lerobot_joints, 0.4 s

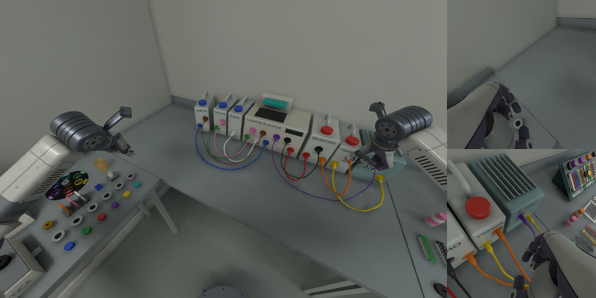R joints 36 69 -22 103 54 -105 113, 510 -490 162, 25 30 -92, -3 -95 -32, 13, tips 17 27 106, 17 67 108, 6 44 74, -10 40 66, -21 39 59. L joints 38 60 -24 123 42 -97 82, 530 340 197, 19 -22 -96, -74 -67 0, 13, tips 17 -28 107, 17 -67 108, 7 -44 74, -10 -40 66, -21 -39 60. Torso joints 714. Base. Head 0 43. Camera 133 0 581, 73 0 -68, 0 -100 0
{"right_j1.pos": 36.3, "right_j2.pos": 69.4, "right_j3.pos": -22.1, "right_j4.pos": 103.4, "right_j5.pos": 54.1, "right_j6.pos": -104.9, "right_j7.pos": 113.2, "right_grip.pos": 14, "right_thumb_x.pos": 17.2, "right_thumb_y.pos": 26.9, "right_thumb_z.pos": 105.8, "right_index_x.pos": 17.2, "right_index_y.pos": 67.0, "right_index_z.pos": 107.8, "right_middle_x.pos": 6.5, "right_middle_y.pos": 43.7, "right_middle_z.pos": 73.9, "right_ring_x.pos": -9.7, "right_ring_y.pos": 40.0, "right_ring_z.pos": 65.6, "right_little_x.pos": -21.1, "right_little_y.pos": 38.7, "right_little_z.pos": 59.2, "left_j1.pos": 38.0, "left_j2.pos": 60.2, "left_j3.pos": -23.7, "left_j4.pos": 123.2, "left_j5.pos": 42.3, "left_j6.pos": -97.3, "left_j7.pos": 82.3, "left_grip.pos": 13, "left_thumb_x.pos": 17.0, "left_thumb_y.pos": -27.7, "left_thumb_z.pos": 106.6, "left_index_x.pos": 17.3, "left_index_y.pos": -66.7, "left_index_z.pos": 107.6, "left_middle_x.pos": 6.5, "left_middle_y.pos": -44.0, "left_middle_z.pos": 73.5, "left_ring_x.pos": -9.7, "left_ring_y.pos": -40.1, "left_ring_z.pos": 65.9, "left_little_x.pos": -21.2, "left_little_y.pos": -39.2, "left_little_z.pos": 59.6, "t1.pos": 713.5, "forward.pos": 0.0, "left.pos": 0.0, "turn_left.pos": 0.0, "pan.pos": 0.0, "tilt.pos": 43.0}

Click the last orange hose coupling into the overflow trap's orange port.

{"right_j1.pos": 38.6, "right_j2.pos": 68.1, "right_j3.pos": -25.1, "right_j4.pos": 111.9, "right_j5.pos": 50.6, "right_j6.pos": -103.3, "right_j7.pos": 104.0, "right_grip.pos": 14, "right_thumb_x.pos": 16.7, "right_thumb_y.pos": 26.2, "right_thumb_z.pos": 106.0, "right_index_x.pos": 17.1, "right_index_y.pos": 66.4, "right_index_z.pos": 107.7, "right_middle_x.pos": 6.4, "right_middle_y.pos": 44.0, "right_middle_z.pos": 73.8, "right_ring_x.pos": -9.8, "right_ring_y.pos": 40.0, "right_ring_z.pos": 65.8, "right_little_x.pos": -20.8, "right_little_y.pos": 38.7, "right_little_z.pos": 59.3, "left_j1.pos": 38.0, "left_j2.pos": 60.2, "left_j3.pos": -23.7, "left_j4.pos": 123.2, "left_j5.pos": 42.3, "left_j6.pos": -97.3, "left_j7.pos": 82.3, "left_grip.pos": 14, "left_thumb_x.pos": 17.0, "left_thumb_y.pos": -26.9, "left_thumb_z.pos": 105.9, "left_index_x.pos": 16.8, "left_index_y.pos": -66.6, "left_index_z.pos": 107.8, "left_middle_x.pos": 6.5, "left_middle_y.pos": -44.1, "left_middle_z.pos": 73.7, "left_ring_x.pos": -9.8, "left_ring_y.pos": -40.2, "left_ring_z.pos": 66.1, "left_little_x.pos": -20.9, "left_little_y.pos": -39.3, "left_little_z.pos": 59.6, "t1.pos": 713.5, "forward.pos": -0.1, "left.pos": -0.1, "turn_left.pos": 0.0, "pan.pos": 0.0, "tilt.pos": 43.0}
